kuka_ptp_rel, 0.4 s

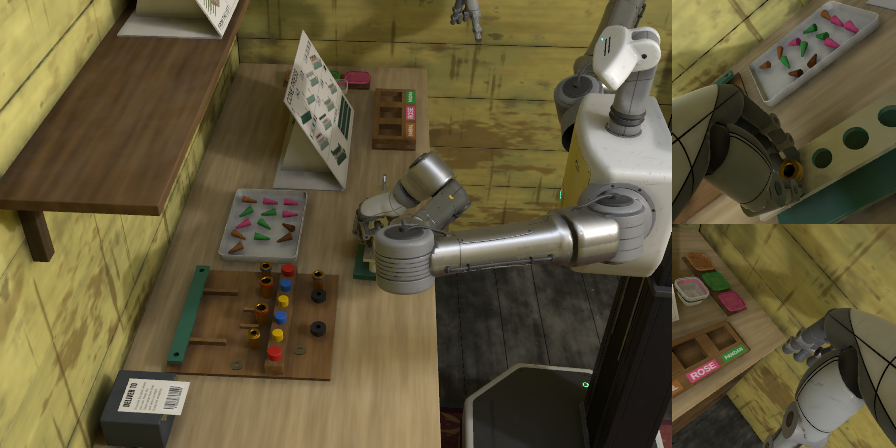R joints 72 134 -58 111 -93 86 -115, 347 -610 332, 0 0 -100, 42 -91 0, 104, tips 9 -10 133, 25 112 135, 7 113 135, -11 113 131. L joints 84 40 -90 133 44 -89 115, 531 -3 80, 0 -3 -100, -100 1 0, 17, tips 15 -30 134, 26 -64 136, 6 -63 136, -11 -47 60. Torso joints 641. Base. Camera 447 1370 1189, 10 -78 -61, -99 -12 0

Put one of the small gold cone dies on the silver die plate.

L: PTP_REL {A1 0.56, A2 0.26, A3 0.70, A4 0.20, A5 1.00, A6 -0.19, A7 -0.27}
L: GRIP(20.0)
L: SET_thumb({thumb_x -0.4, thumb_y 5.7, thumb_z 0.7})
L: SET_index({index_x 0.0, index_y -5.0, index_z 1.1})
L: SET_middle({middle_x 0.3, middle_y -4.2, middle_z 0.8})
